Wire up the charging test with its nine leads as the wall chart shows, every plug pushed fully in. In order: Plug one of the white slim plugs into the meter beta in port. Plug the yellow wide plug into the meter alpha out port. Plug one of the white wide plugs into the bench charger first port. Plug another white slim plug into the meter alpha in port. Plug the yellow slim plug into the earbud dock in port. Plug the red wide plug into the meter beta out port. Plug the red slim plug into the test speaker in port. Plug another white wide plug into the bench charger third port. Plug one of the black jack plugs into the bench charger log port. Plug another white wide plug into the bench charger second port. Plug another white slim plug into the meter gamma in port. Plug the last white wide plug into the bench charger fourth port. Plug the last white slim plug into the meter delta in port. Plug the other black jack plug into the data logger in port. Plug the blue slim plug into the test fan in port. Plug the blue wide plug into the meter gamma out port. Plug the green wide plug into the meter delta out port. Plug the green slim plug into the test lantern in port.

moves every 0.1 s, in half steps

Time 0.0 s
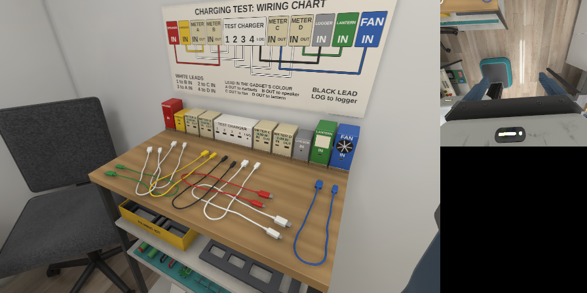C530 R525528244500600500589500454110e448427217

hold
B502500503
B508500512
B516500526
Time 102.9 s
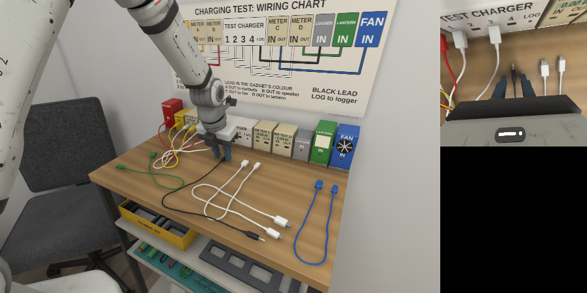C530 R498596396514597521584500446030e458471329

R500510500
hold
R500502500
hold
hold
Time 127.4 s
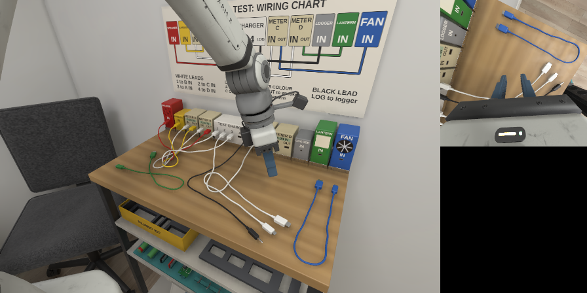C530 R527580353525597498492500400030e462461307

R506500393500576500500
R505502410497564499500
R505508429498550501500
R504516453498532501500
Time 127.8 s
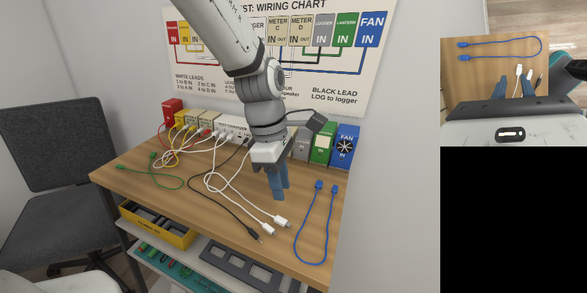C530 R528580335522597487449500414030e462459302

R502524473500518500500
R501526490499508498500
R499520498
R498510501
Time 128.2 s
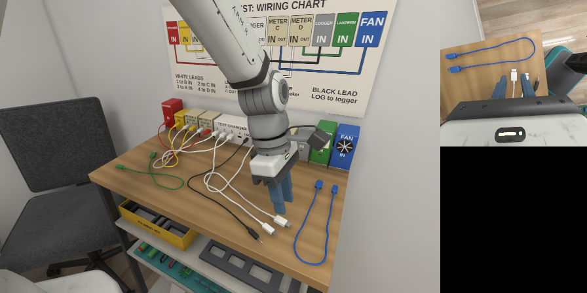C530 R528585331521597485441500419030e465461302

hold
hold
R498514501504502507497
R495528503508506514500
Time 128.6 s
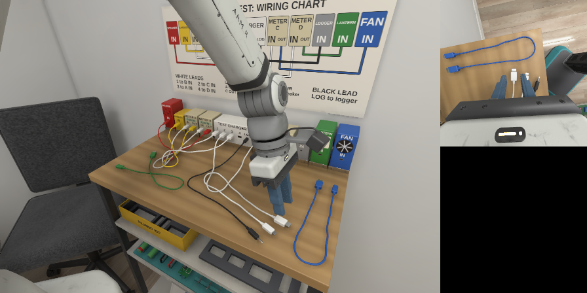C530 R528586331520597486441500419030e466461303

R494538506514508519500
R491538508518510522500
R493534507516508518500
R497528502510506513500
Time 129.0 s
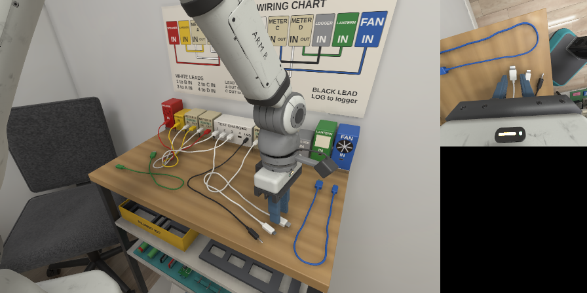C530 R526594333505600495436500423027e472465303

R498520501
R498516501
R498510501
R500506500
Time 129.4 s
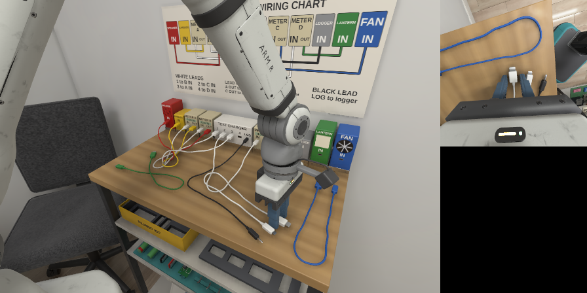C530 R526597333503600497435500424027e475466304

hold
hold
R501502497500500500473
hold
hold
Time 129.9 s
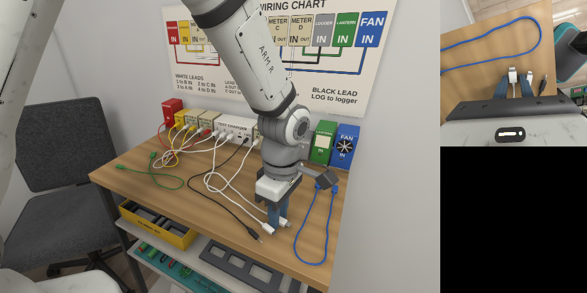C530 R526597333503600497435500424025e475466304

R501502497
hold
hold
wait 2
R500490500
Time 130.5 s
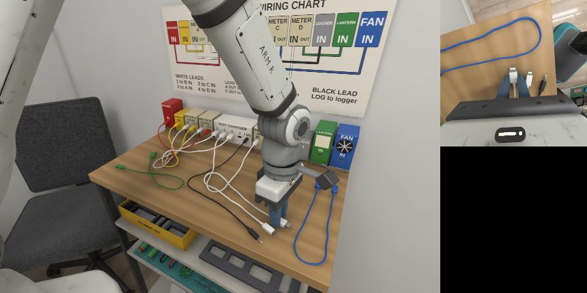C530 R526597333503600497435500424016e475466304

R500474500
R500446500
R499428503500498500500
R496430512499490498500
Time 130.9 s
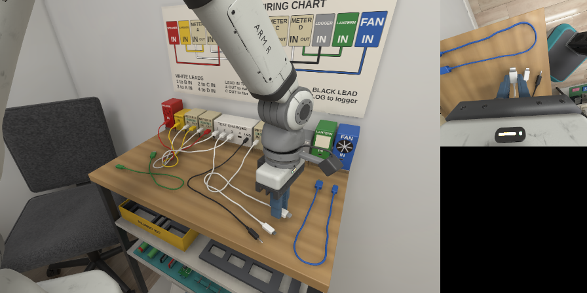C530 R526588333503600497436500423016e470462301

R494444528498480497500
R487468551497464495500
R482486570496450493500
R475498586495438491500
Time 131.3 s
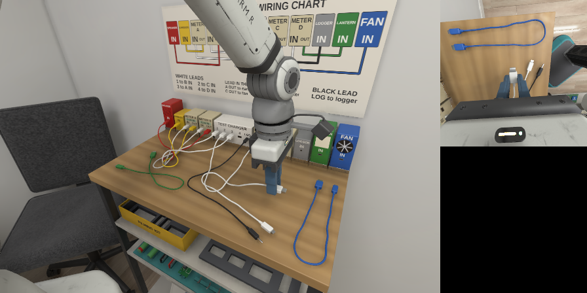C530 R523580342507600496455500411016e464460302

R473500597495430489500
R472500602499426487500
R471500605502426487500
R471498605502428487500
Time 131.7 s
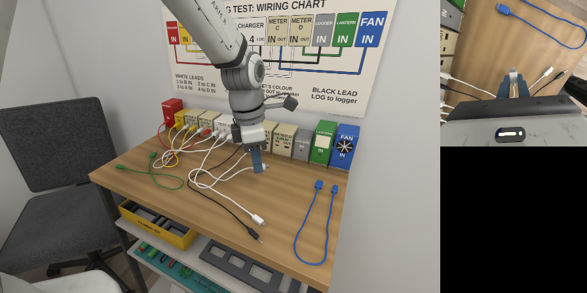C530 R518580362517599500504500400016e460462311

R471498605503428486500
R469500606506426487500
R469500606507426489500
R471502605508428490500
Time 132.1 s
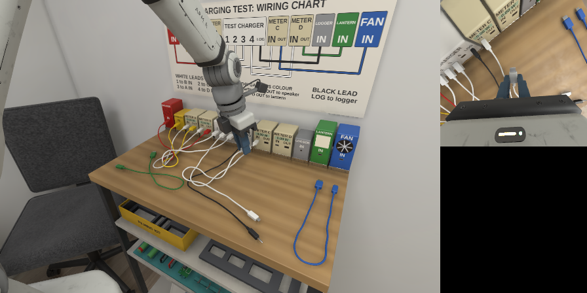C530 R512580383523596513553499415016e457464318

R473506604509432492500
R478516594509442495500
R486526579507454496500
R495534557505470497500
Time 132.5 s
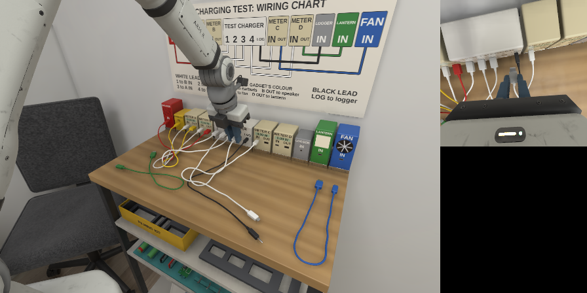C530 R507583403519595527583499444016e458469326

R504536537503484498500
R505528520
R504518510
R502506503
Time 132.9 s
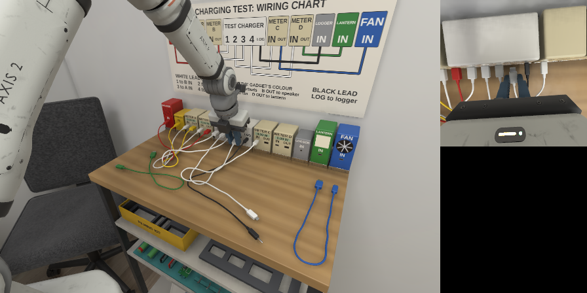C530 R508589408518594529587499450016e461474331

hold
hold
hold
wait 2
R504498502
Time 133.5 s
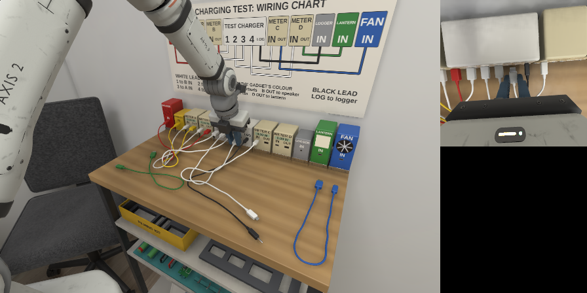C530 R508589408518594529587499450016e461474331

R506498506
R505500509
R505500509
R505500509
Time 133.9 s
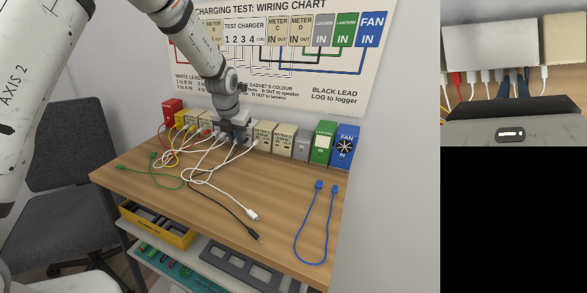C530 R509589410517594529587499450016e462475332

R506500510
R508498514
R511498517
R512496519
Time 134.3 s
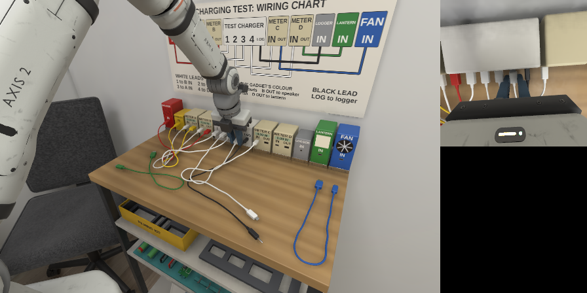C530 R509590410516595527587499450016e462476333

R500500500500500500500
hold
hold
hold
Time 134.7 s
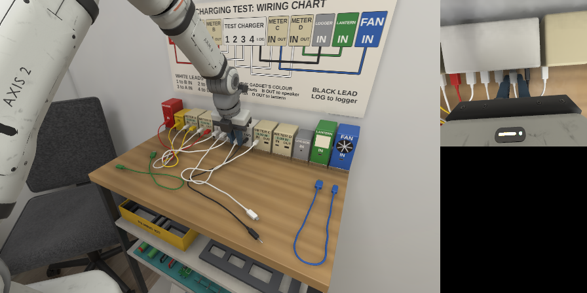C530 R509590410516595527587499450016e462476333

hold
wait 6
R500500500502500499500
R498500497505500497500
R498498497507500496500
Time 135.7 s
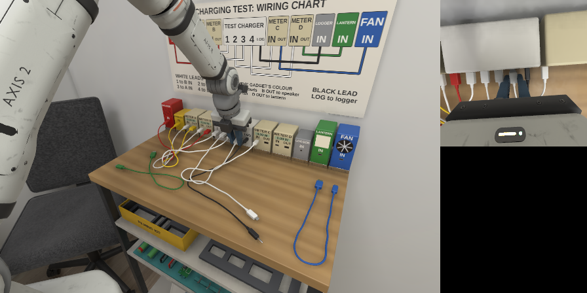C530 R509590410517594528587499450016e462475332

R500496496
R502496499
R504500502
R504500507
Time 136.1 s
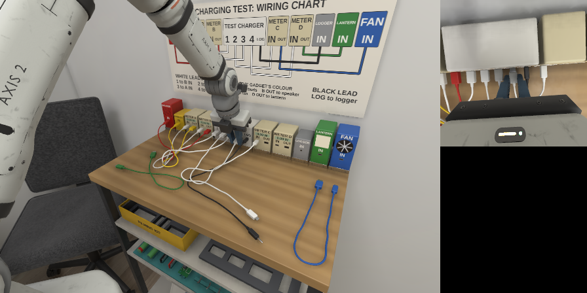C530 R509589410518594530587499450016e462475332

R506500510
R508500514
R509498515
R513496518
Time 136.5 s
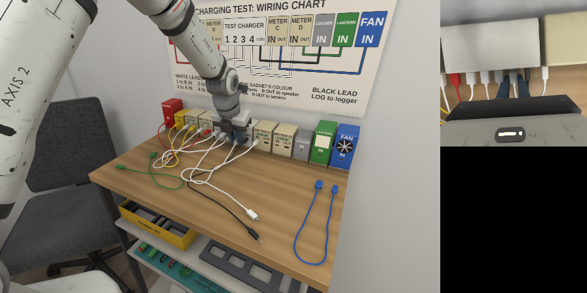C530 R509590410517594529587499450016e462476333

R515496521
R516496523
R501502502500500500500
hold
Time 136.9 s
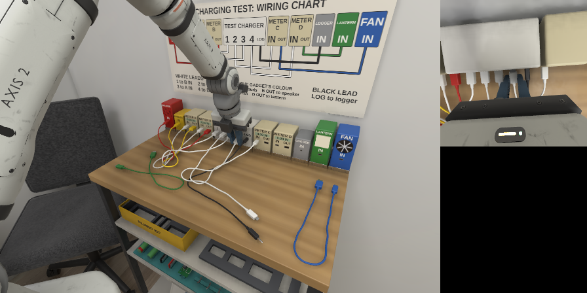C530 R509590410516595527587500450016e462476333

hold
R502502503
hold
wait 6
R499504498493500504500
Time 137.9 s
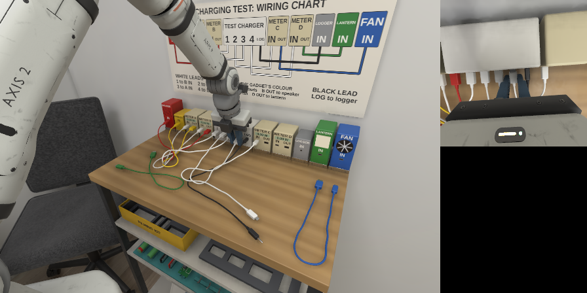C530 R509590410516595528587500450016e462476333

R495504491481500512500
R494502490477500512500
R497500495484500508500
R502494503495500503500
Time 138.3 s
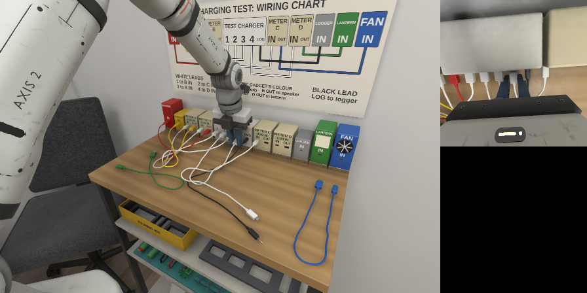C530 R508590409510598516587499450016e463478335

R503494505
R507498507
R506500510
R507502512
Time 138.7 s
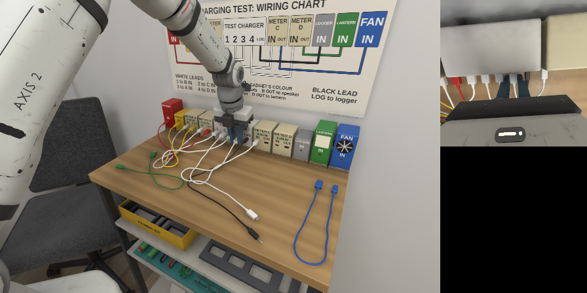C530 R509589410510598516587499450016e464479336

R508502514
R511502517
R513502520
R502502503500500500500
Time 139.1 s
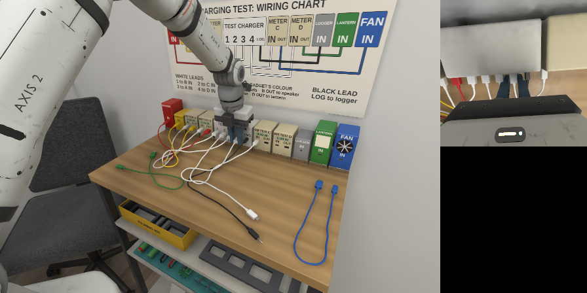C530 R509589410509599514587500450016e464480336

hold
hold
hold
hold
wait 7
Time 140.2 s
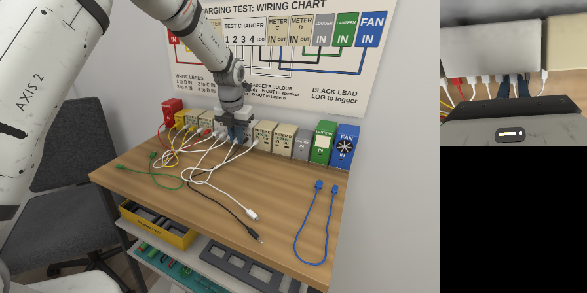C530 R509589410509599514587499450016e464479336

R500504500495500503500
R496504493488500507500
R494504490485500509500
R496504493
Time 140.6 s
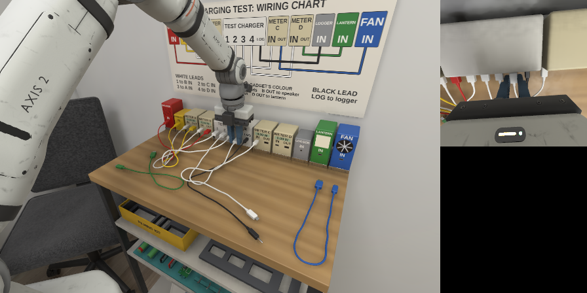C530 R508589409505600507587500450016e465481337

R501504502
R504498507
R505498509
R506500510
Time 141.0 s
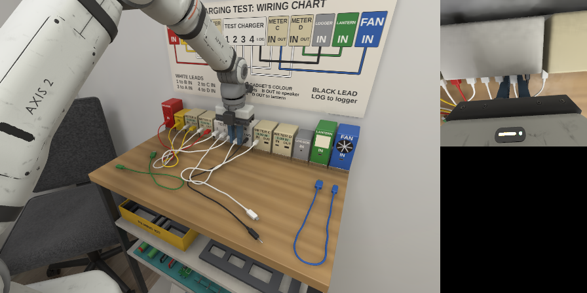C530 R509589409504600506587500450016e465482338

R508500514
R511500517502500499500
R513500520
R502502503500500500500
